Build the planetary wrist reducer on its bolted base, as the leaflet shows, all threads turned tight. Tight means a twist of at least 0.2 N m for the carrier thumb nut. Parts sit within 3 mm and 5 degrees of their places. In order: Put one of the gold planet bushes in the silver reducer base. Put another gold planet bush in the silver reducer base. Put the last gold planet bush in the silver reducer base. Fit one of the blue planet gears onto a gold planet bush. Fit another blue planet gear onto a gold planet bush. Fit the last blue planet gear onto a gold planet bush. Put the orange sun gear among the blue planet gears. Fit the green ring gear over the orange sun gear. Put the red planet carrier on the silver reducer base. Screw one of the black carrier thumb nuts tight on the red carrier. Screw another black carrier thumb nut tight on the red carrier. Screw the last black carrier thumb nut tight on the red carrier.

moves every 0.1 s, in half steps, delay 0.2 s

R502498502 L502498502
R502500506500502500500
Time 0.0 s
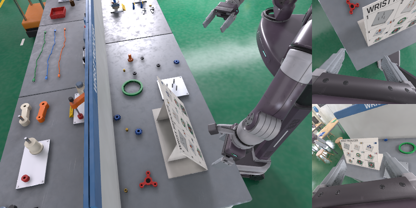C551 R556636472435544438440521577094e613545504 L540666330476596515541496591094e587562358

R496504518498510494500
R487512538494522486500
R481520562488538476500
R479528590482558468500
R480534614477574462500e506498512
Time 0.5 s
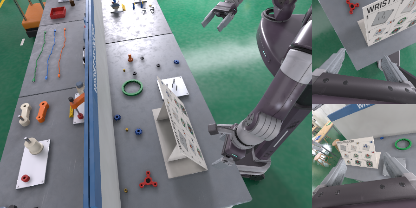C551 R554638478431547444451527583094e613545505 L540666330477596515541496591094e587562358

R490542638469592456500e508498514
R510548656461608453500e510498516
R534550669451624453500e512498520
R562552669443638457500e514498520
R592554659437654463500e514498522
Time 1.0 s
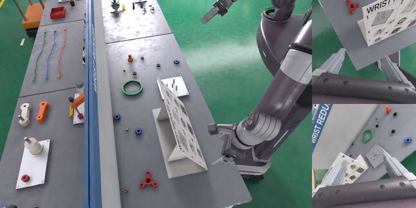C551 R552649511426566487536556575094e613545510 L540666330477596515541496591094e587562358

R620552638432666471500e516500522
R640548608430676477500e520498522
R649542572430682483500e522498522
R647536536432688489500e522500522
R632526502434690493500e526500520
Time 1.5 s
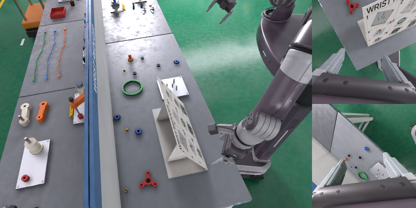C551 R580663546464590524565543437094e616545517 L540666330477596515541496591094e587562358

R606516476436686495500e526500522
R581508459440680499500e524498532
R553502451440672497500e517500534
R519492452442656497500e518502524
R497484458444642499500
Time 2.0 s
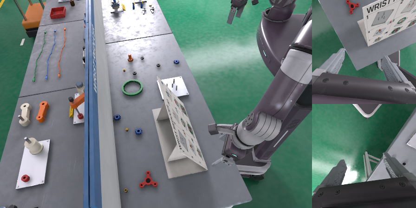C551 R607668542492600497421492439094e623545523 L540666330477596515541496591094e587562357

R482476470450624501500
R474472482454608503500
R472474492460588503500
R476476500466570503500
R482482504474548506500
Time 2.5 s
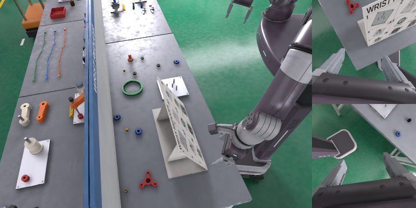C551 R604662533470591470417491555094e628545528 L540666330477596515541496591094e587562358

R488488504484528504500
R496494504494512502500
hold
R502500500
R502500500500500500500
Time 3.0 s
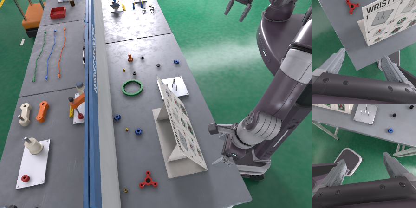C551 R600659534458585468439500579094e631545530 L540666330477596515541496591094e587562358

hold
B502503505
B507511517
B514522531
B520533545
B524542557
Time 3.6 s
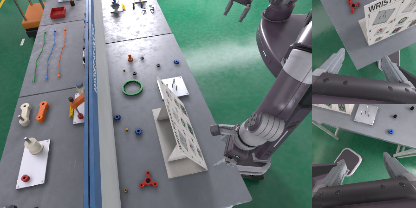C551 R598659532459585466437500578094e628545528 L542665327476596514539496592094e587562355

B527548566
B530551571
B531553575
B529551572
L505496504 B527548567
